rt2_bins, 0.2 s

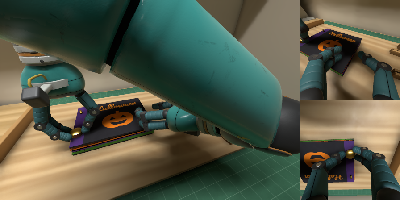R 436 64 52, -2 0 -100, -5 100 0, 19, tips 0 -20 145, 12 14 146, -12 18 146. L 450 -114 55, 83 43 -36, 45 -89 -1, 38, tips 0 28 146, 12 -27 147, -12 -27 147. Base. Head -19 30. Camera 193 -29 245, 82 -28 -50, -32 -95 0

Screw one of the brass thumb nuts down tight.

0 128 128 129 128 128 128 194 128 124 128 128 135 128 128 132 128 128 128 128 128 128 128 178 128 128 128 128 128 128 128 128 128 128 128 128 128 128
